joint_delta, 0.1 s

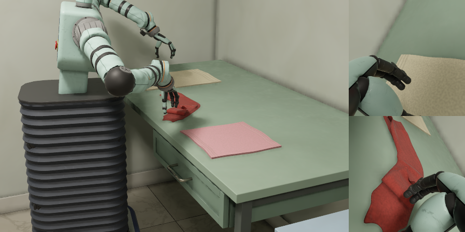R joints 17 75 -33 138 70 -55 25, 342 -199 853, 3 4 -100, 62 79 4, 63, tips 13 1 104, 18 77 105, 4 77 105. L joints 44 106 -54 125 82 -37 41, 431 362 933, 0 0 -100, -96 29 0, 54, tips 13 -6 104, 18 -73 105, 3 -73 105. Torso joints 234. Base. Camera -10 -1937 1445, 20 92 -33, 98 -21 0

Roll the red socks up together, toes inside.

R498502501500500502498500t500500500m500500500 L499501500503496500504500t500501500i500499500m500500500 B500500500
